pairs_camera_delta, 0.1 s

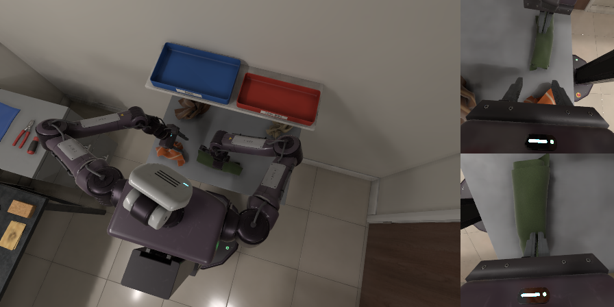R -46 41 1276, 1 24 97, 29 -93 23, 4. L -232 -42 1229, 54 39 74, -29 92 -27, 60. Base. Camera 2041, 0 -28 -96

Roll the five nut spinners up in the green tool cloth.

R: position x=+2 y=-7 z=+3 grip=+3 | L: position x=+0 y=+0 z=+0 | base forward=+0 left=+0 turn_left=+0.0
